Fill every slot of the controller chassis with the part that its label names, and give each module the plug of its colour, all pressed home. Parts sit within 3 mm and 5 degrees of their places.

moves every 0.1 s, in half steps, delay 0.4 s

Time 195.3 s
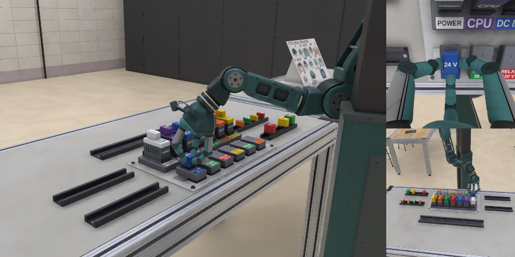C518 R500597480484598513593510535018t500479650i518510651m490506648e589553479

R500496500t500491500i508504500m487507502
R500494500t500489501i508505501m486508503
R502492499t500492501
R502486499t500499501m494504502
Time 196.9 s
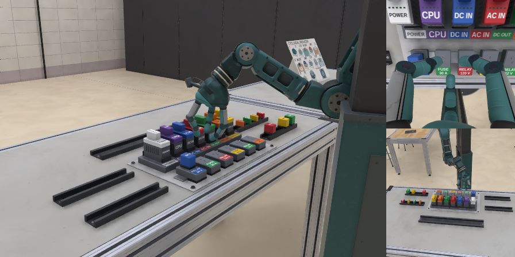C518 R512584505485598512593510535024t500478650i517510650m483510650e596555487

R551500604501502502500t500501500i499500500m500500501
R552500602t500504499i493496498m506497498
R552500602t500492504i510506505m490506505
R550500603502500499500i507504503
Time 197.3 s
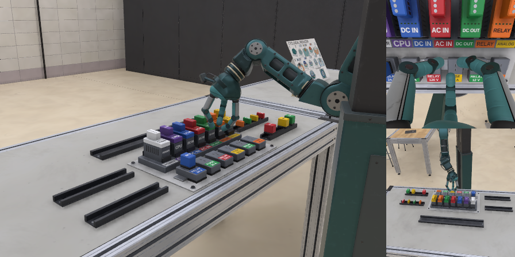C518 R523584527485598512593510535023t500480651i517510651m483510651e599555494

R551500604
R551500604
R551500604
R550502603
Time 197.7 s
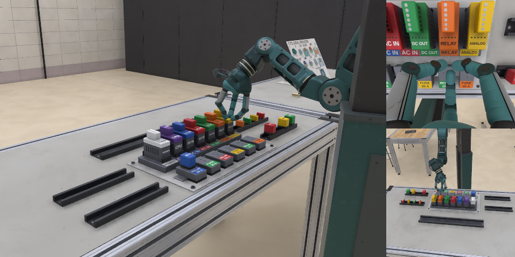C518 R532584545484598513593511535011t500484650i511506649m489506649e601554500

R552508602
R551514600
R546526596
R542538584
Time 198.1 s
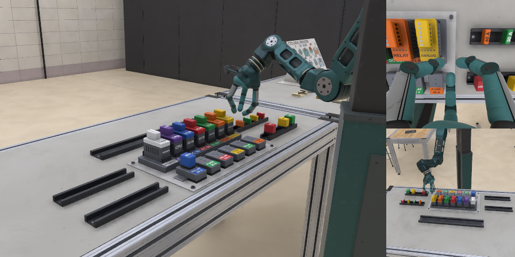C518 R544585570484598513593510535024t500480652i517510652m482510652e601548516

R528546556
R516546528
R505530509
hold
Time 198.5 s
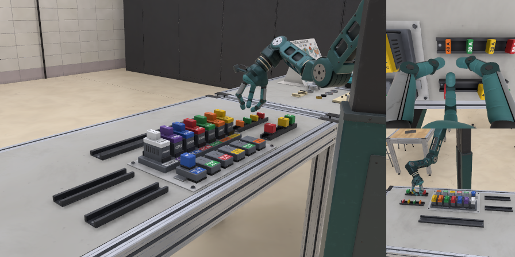C518 R554589590484598513593510535024t500480652i517510652m482510652e603540529

hold
R499500498501500502500
hold
hold
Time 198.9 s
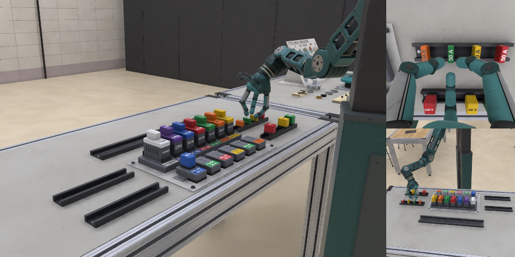C518 R557596596485598513593510535024t500480652i517510652m482510652e604538532

R501516502
R502530503t500502500i498499500m501499500
R501534502t500504500i496498500m506496500
R501526502t500504500m503498500
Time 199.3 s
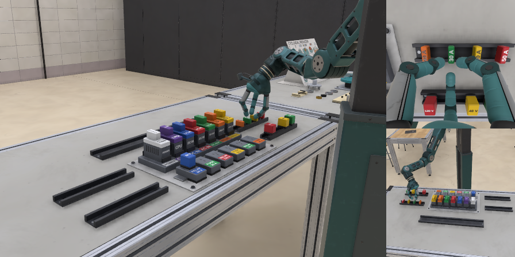C518 R557596596484598513593511535024t500480652i517510652m482510652e604538532

R500516500t500504500i496498500m504498500
R500506500t500504500i496498500m504498500
Rt500504500i496498500
Rt500507497i491495495m508495495
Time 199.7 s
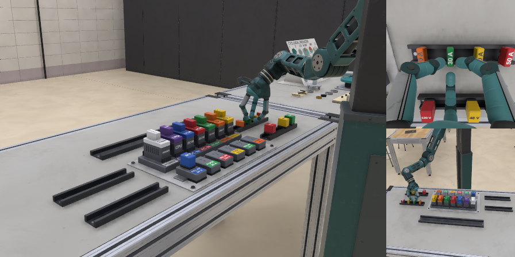C518 R557602597484598513593511535018t500482652i515509652m485509652e604537533

Rt500521487i473485480m524486481
Rt500531477i462478464m534481467
Rt500529479i465480467m526485475
Rt500523485i470483475m520489484
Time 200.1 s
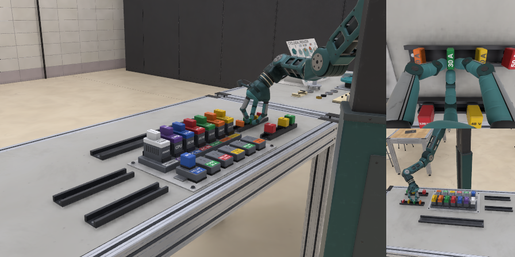C518 R557603597484598514593511535012t500485653i513508653m489507652e604537533

R500496500t500521487i472484478m517490487
R500478500t500522486i471483477m518490486
R498456497i471483476
R492434482
